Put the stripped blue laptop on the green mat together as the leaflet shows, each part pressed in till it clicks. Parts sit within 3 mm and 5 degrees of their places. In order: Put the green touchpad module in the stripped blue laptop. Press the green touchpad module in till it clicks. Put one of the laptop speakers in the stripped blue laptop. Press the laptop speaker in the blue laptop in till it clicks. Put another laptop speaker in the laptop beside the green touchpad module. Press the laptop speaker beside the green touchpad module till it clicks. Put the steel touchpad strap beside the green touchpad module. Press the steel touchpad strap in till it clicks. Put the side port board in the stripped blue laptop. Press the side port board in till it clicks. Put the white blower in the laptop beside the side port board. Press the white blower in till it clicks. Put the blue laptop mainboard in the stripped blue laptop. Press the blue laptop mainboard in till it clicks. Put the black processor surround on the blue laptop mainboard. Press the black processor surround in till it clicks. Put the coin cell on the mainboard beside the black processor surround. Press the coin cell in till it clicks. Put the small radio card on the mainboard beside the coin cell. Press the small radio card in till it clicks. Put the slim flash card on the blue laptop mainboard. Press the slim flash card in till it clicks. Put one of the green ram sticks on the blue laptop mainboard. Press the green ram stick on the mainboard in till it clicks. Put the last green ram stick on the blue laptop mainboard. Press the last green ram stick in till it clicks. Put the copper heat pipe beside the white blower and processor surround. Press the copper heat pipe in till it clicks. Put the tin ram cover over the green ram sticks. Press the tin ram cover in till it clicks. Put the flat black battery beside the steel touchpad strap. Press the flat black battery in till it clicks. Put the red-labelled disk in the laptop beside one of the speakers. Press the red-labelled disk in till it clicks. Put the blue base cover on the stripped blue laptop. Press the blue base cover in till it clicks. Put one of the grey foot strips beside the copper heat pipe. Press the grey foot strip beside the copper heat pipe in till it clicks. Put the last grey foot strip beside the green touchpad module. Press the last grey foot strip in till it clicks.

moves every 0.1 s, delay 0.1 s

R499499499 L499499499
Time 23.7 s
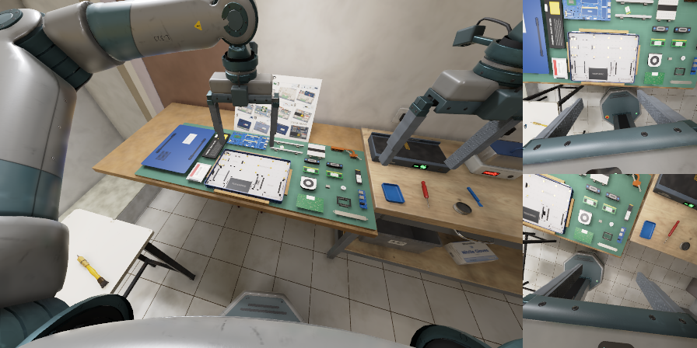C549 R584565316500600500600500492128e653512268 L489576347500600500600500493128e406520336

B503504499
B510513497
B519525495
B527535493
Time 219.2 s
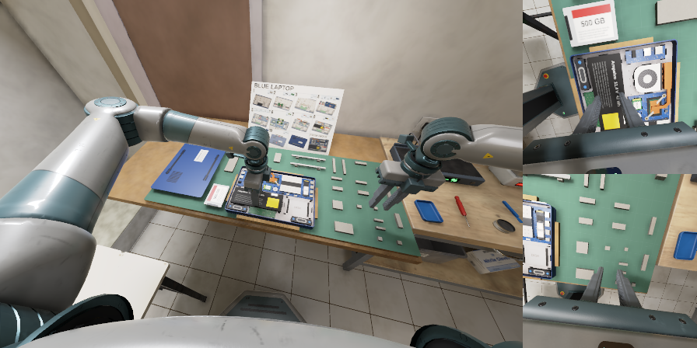C549 R594621322500600500598500478031e659537270 L496639342500600500522500598043e413556343

R499499501
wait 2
L499509499500498500500
L498499499500495500500e499497500
L498491499500488500500e498493500
L496483500500481500500e496490499
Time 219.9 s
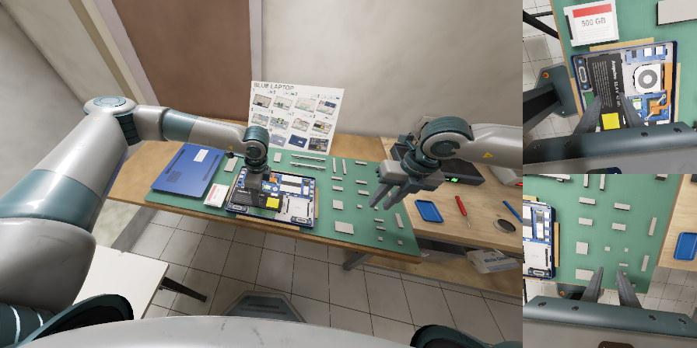C549 R594620322500600500598500478031e659537270 L496638341500600500519500598043e412556342

L493477499500477500500e493487499
L489476499500476500500
L485480500500475500500
L482482502500475500504
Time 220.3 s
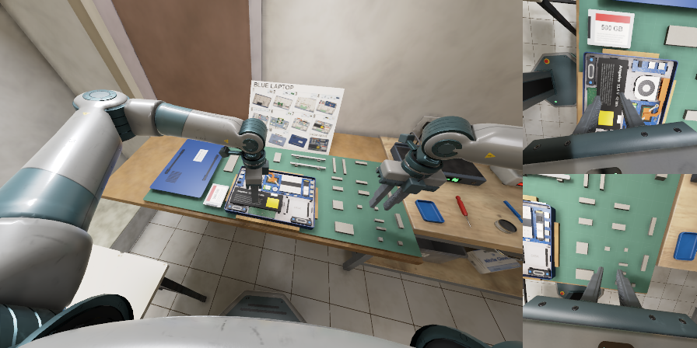C549 R594619322500600500598500478031e659537269 L493630341500600500491500600043e409551341

L479487502500475500500
L477490502500475500509
L476493502500475500500
L475495502500475500505
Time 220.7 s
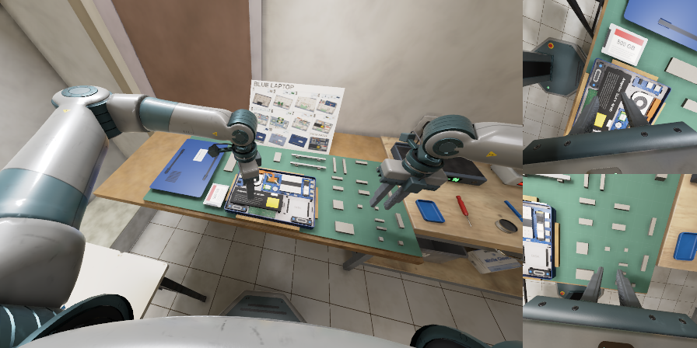C549 R594619322500600500598500478031e659537269 L486627342500600500464500593052e402549339

L475496502500475500500
L475497502500475500505
L474498503500475500500
L474499502500476500505
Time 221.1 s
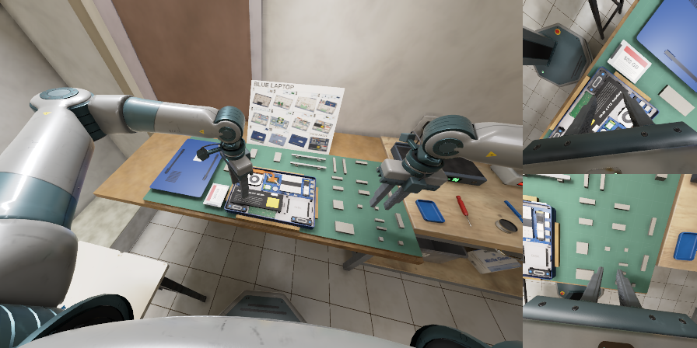C549 R594619322500600500598500478031e659537269 L478626343500600500439500579062e394549335

L474499502500476500500e479497489
L475499502500475500505
L475500503500475500500
L475501503500475500504
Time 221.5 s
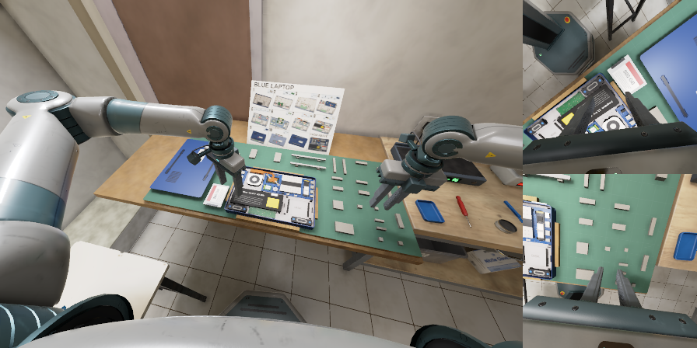C549 R594620322500600500598500478031e659537269 L470626344500600500420500559072e387549332

L475501502500475500500
L475501502500475501500
L475503502500476501500
L475506503500478500500
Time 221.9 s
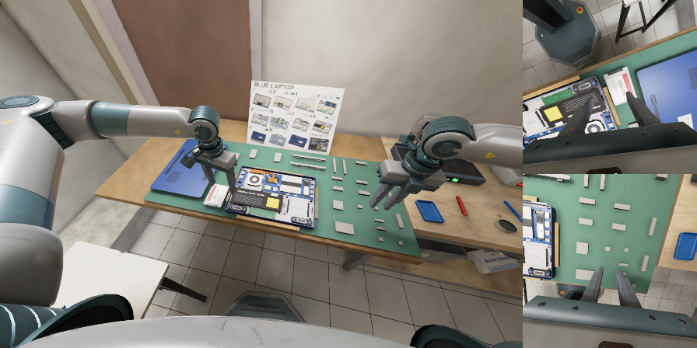C549 R594620322500600500598500478031e659537269 L463627345500600500406500535076e380549327

L476512503500484500500
L479517502
L485520501
L492518500
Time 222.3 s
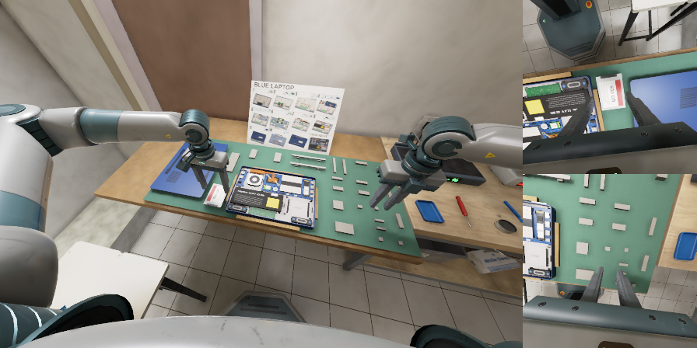C549 R594620322500600500598500478031e659537269 L457631346500600500402500522076e376551324

L497512500
L499506499
hold
hold
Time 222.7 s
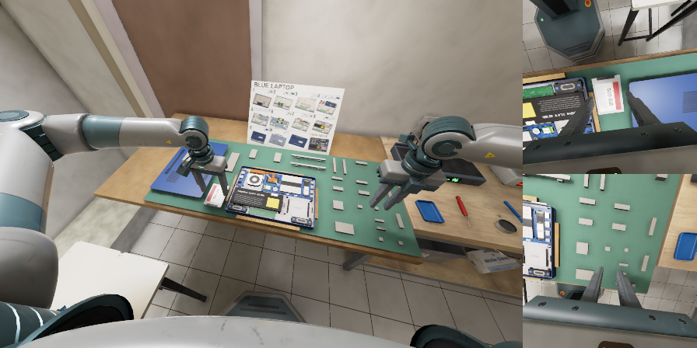C549 R594620322500600500598500478031e659537269 L455635346500600499402500521076e374554323

hold
L500502499
L501504499
L501506498
L501507499
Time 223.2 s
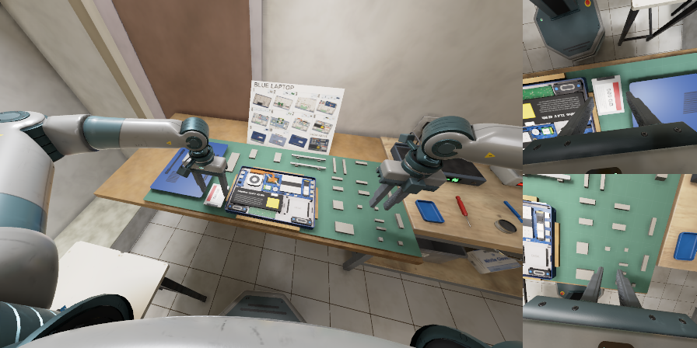C549 R594620322500600500598500478031e659537269 L455636346500600500402500521076e375555323

L500507499
L500508499
L500508498e501501501
L499507498
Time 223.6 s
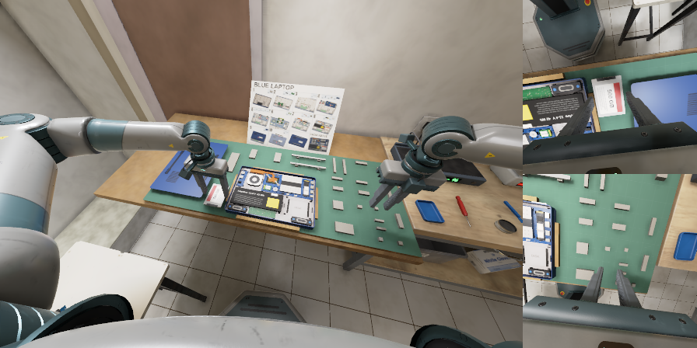C549 R594620322500600500598500478031e659537269 L456639346500600500402500521076e375556323

L499505499
hold
hold
L500499499501500500491
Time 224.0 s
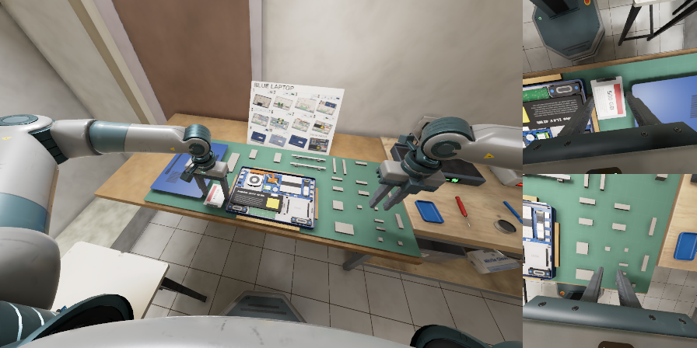C549 R594620322500600500598500478031e659537269 L456641346500600500402500521076e375557324

hold
L500497499500501500497
L500487499500503500500
L501476499500505500500
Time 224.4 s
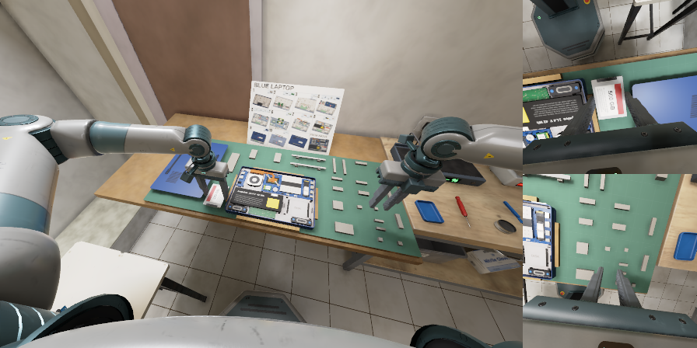C549 R594620322500600500598500478031e659537269 L456641346500600500402500522069e375556324

L508468498500511500500
L516466496500518500500
L527472494500522500500
L535479493500524500500
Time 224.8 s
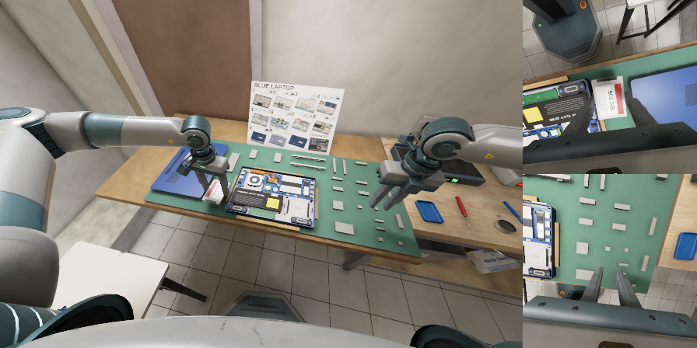C549 R594620322500600500598500478031e659537269 L458633345500600500405500532069e376553325

L540488492500525500500
L543493491500525500500e539494524
L544496491500525500500
L544498491500525499500
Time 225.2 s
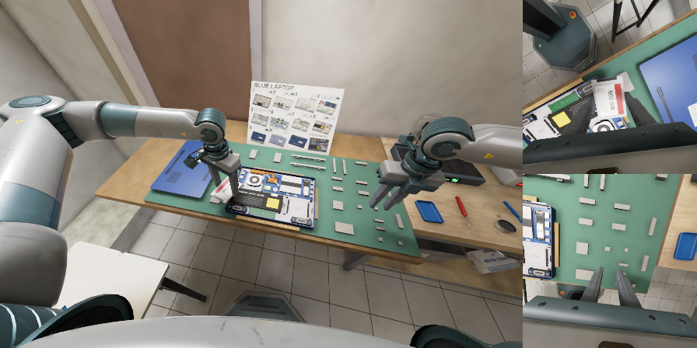C549 R594620322500600500598500478031e659537269 L470627343500600500417500556069e387550331

L544499491500525499500
L543499490500525499500
L543499490500525500500
L543499491500524500500
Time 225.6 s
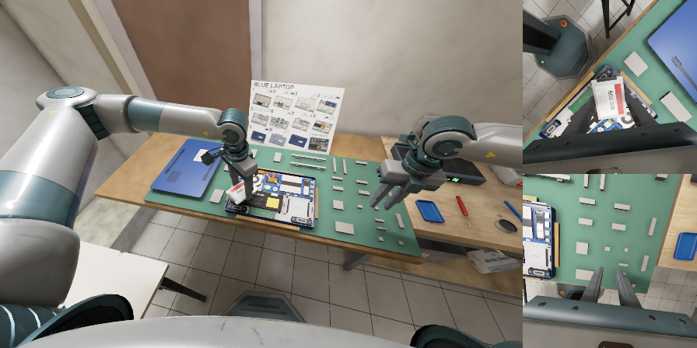C549 R594620322500600500598500478031e659537269 L486626340500600500439500580069e404549339

L544499491500524500500
L544499491500524499500
L543499491500525499500e545498510
L543499491500525499500e545498508
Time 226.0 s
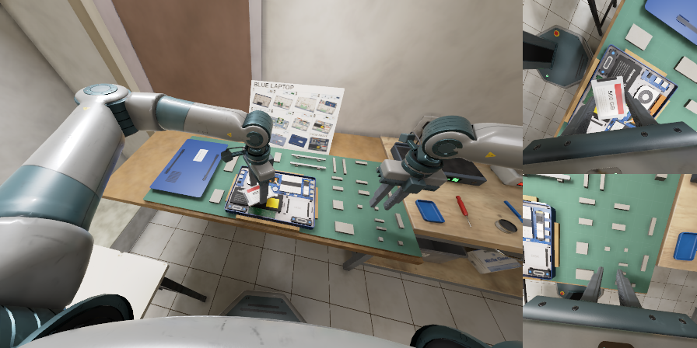C549 R594620322500600500598500478031e659537269 L500626338500600500463500593069e418549344

L543499491500525499500
L544499491500525499500
L543500491501525499500
L543500491501525500500
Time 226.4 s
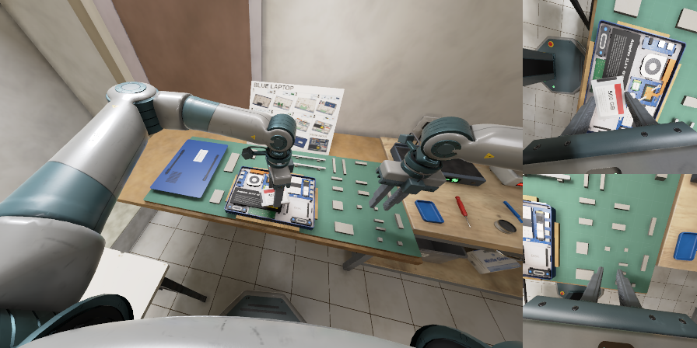C549 R594621322500600500598500478031e658537269 L513627335500600499487501599069e429549345

L543503491501524500500
L541507491500522500500
L534514493500516499500
L524519495
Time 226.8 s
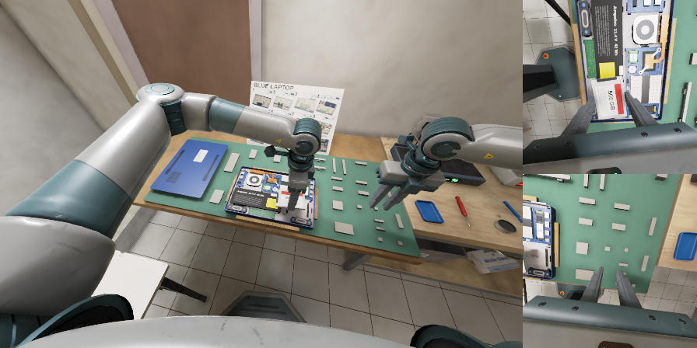C549 R594621322500600500598500478031e658537269 L529629333499600500517500599069e447551346

L513521496
L505519497
L501512499
hold
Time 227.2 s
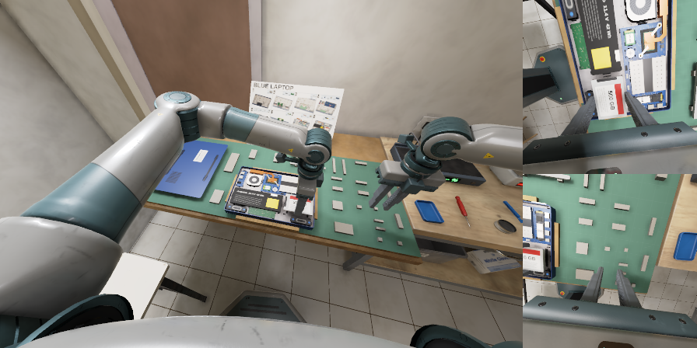C549 R593621322500600500598500478031e658537269 L533636332500600500522500597069e450556345

hold
hold
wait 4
L499501499
L499504499
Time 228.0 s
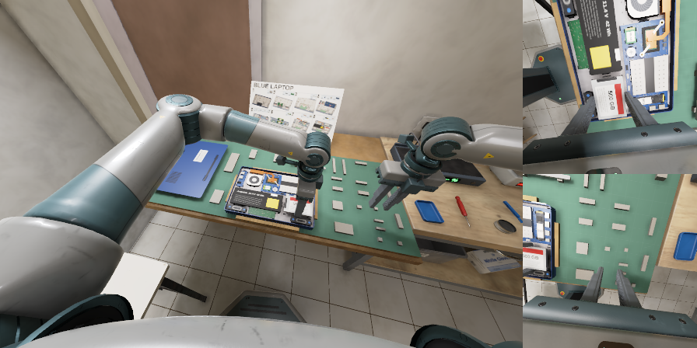C549 R594621322500600500598500478031e658537269 L534637332500600500522500597069e450556345

L499506499
L499506499
L499504499
L499502499
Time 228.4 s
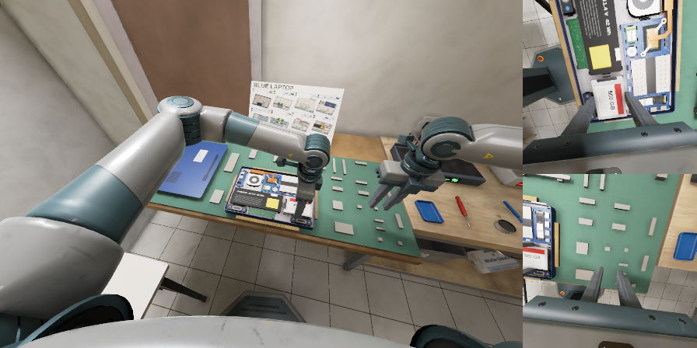C549 R594621322500600500598500478031e658537269 L534639332500600500522500598069e450558345

hold
L499500499500499500510
L499500499500499500504
L499499499
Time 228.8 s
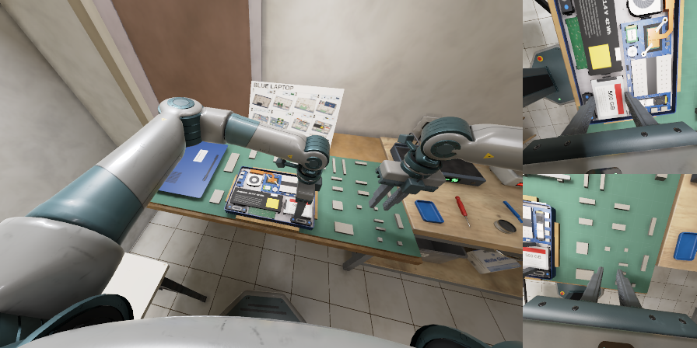C549 R594621322500600500598500478031e658537269 L534639332500600500522500598078e451558345

L499496499500500500500
L499494499
L499494499
hold
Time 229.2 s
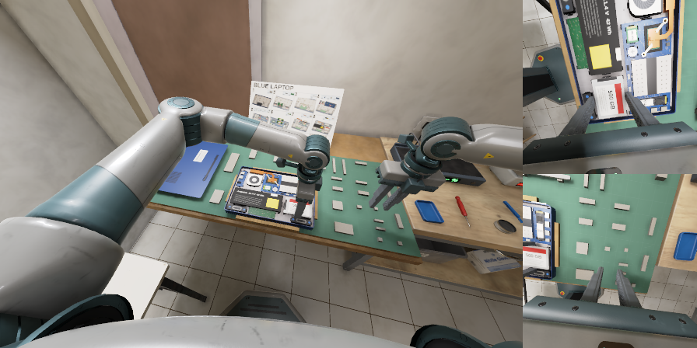C549 R594621322500600500598500478031e658537269 L534638332500600500522500598073e451557345

hold
L499498499500500500469
hold
hold
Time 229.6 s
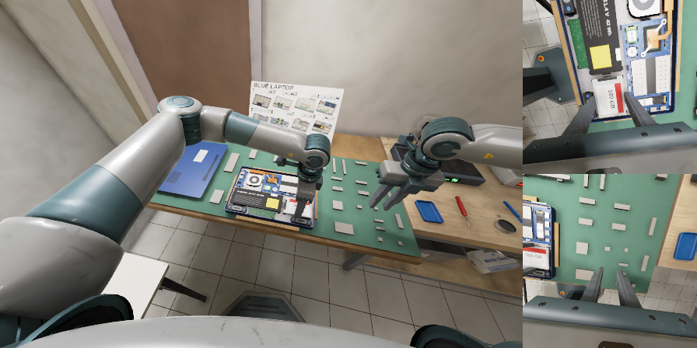C549 R594621322500600500598500478031e658537269 L534638332500600500522500598042e451557345

hold
L499500499
L499503499
L499507499
L499511499
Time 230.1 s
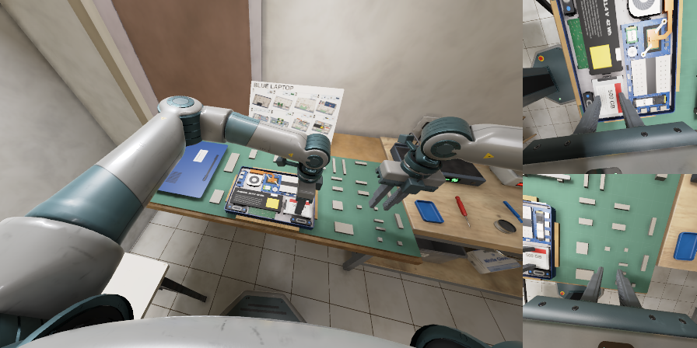C549 R594621322500600500598500478031e658537269 L534639332500600500522500598042e451558345

L499513500
L499518499
L499521499
L499521499
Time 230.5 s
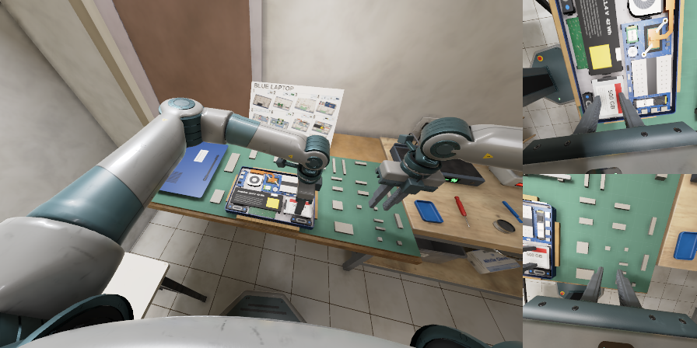C549 R594621322500600500598500478031e659537270 L534640333500600500522500598042e451559346

hold
L499521499500500500500
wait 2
L499509499500499500500
L498496499500497500500
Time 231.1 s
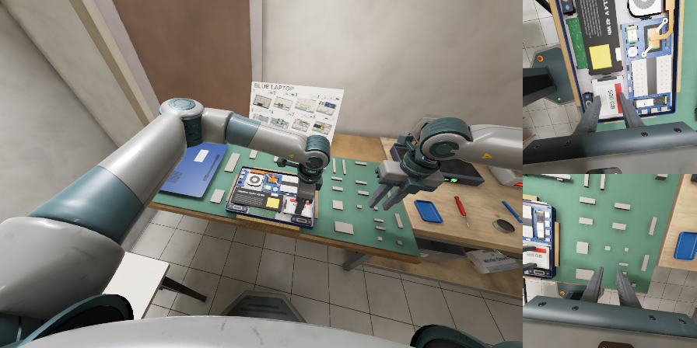C549 R594621322500600500598500478031e659537270 L534639333500600500522500598042e452558346

L494480501499493500500
R497498500 L486464504498488500500
R486497502 L470457510498484500500
R474498507501500501500 L454463516497481500500
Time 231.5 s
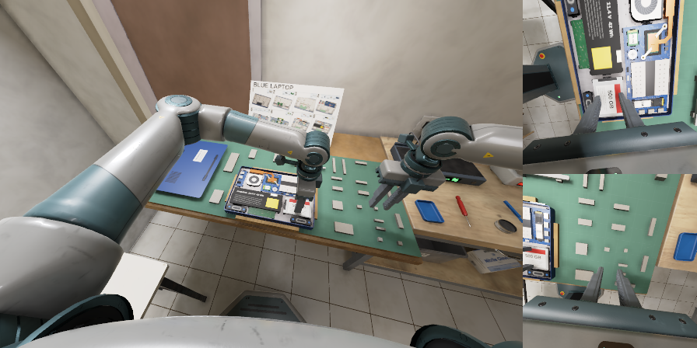C549 R593620322500600500598500478031e657537270 L531633333500600499513501599042e446553345

R460500514 L442477522497480500500e440485500
R450501520501500502500 L436488527496479500500
R441502523500500503500e468492555 L434495527497479500500
R436502525501500503500e462492558 L434498527497479500500
